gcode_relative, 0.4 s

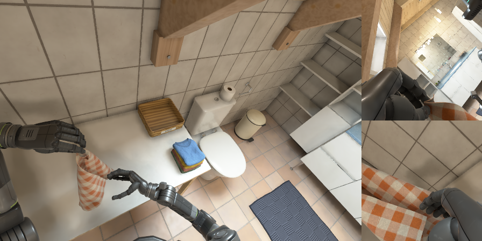R 421 36 229, 10 99 0, 99 -10 0, 74, tips 15 2 124, 21 91 126, 4 92 125, -13 92 122, -28 94 107. L 478 101 481, -19 -71 -68, 39 58 -71, 0, tips 15 -42 123, 21 -56 125, 4 -54 125, -13 -51 122, -27 -52 109. Base. Camera 167 70 994, 45 -47 -76, -48 -84 23

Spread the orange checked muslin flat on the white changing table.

T1 G91 G1 X0.0 Y0.0 Z0.0 A0.0 B0.0 C0.0 S74.3
T2 G91 G1 X0.0 Y0.0 Z0.0 A0.0 B0.0 C0.0 S0.4
